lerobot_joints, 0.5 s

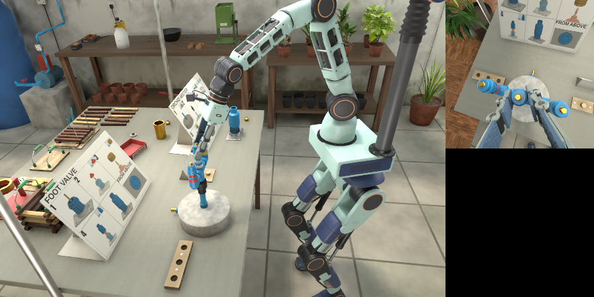R joints 17 16 36 104 -18 37 15, 583 123 316, 44 9 -89, 21 -98 1, 27. Torso joints 362. Base. Camera 592 1016 915, -9 -82 -56, -99 15 -6
{"j1.pos": 17.5, "j2.pos": 15.9, "j3.pos": 35.8, "j4.pos": 104.5, "j5.pos": -18.4, "j6.pos": 37.0, "j7.pos": 15.1, "grip.pos": 20, "t1.pos": 361.9, "forward.pos": 0.0, "left.pos": 0.0, "turn_left.pos": 0.0}

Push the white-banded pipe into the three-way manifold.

{"j1.pos": 16.9, "j2.pos": 17.0, "j3.pos": 35.3, "j4.pos": 104.7, "j5.pos": -19.1, "j6.pos": 36.2, "j7.pos": 15.7, "grip.pos": 13, "t1.pos": 361.3, "forward.pos": 0.0, "left.pos": 0.0, "turn_left.pos": 0.0}
